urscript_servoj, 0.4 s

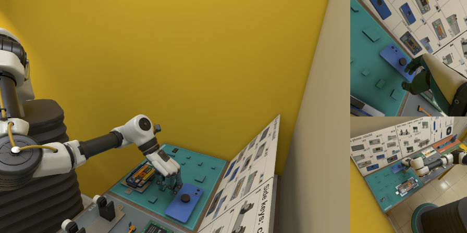R joints -17 53 108 13 -83 77, 333 -539 59, -12 -5 -99, 48 -87 -1, 26, tips 15 26 124, 24 67 126, 6 68 126, -10 40 66, -21 39 60. Torso joints 427. Base. Camera 23 -946 521, 60 71 -37, 77 -64 1
servoj([-0.2932, 0.9292, 1.8872, 0.2264, -1.4466, 1.3481])
rq_move(185)
set_thumb([0.015, 0.026, 0.124])
set_index([0.024, 0.067, 0.126])
set_middle([0.006, 0.068, 0.126])
set_ring([-0.010, 0.040, 0.066])
set_little([-0.021, 0.039, 0.060])
set_torso([0.427])
set_base([0.000, 0.000, 0.0000])

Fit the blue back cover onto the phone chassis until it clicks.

servoj([-0.1624, 0.9113, 1.6700, 0.2609, -1.3070, 1.3841])
rq_move(186)
set_thumb([0.015, 0.026, 0.125])
set_middle([0.006, 0.067, 0.126])
set_base([0.000, 0.000, -0.0003])
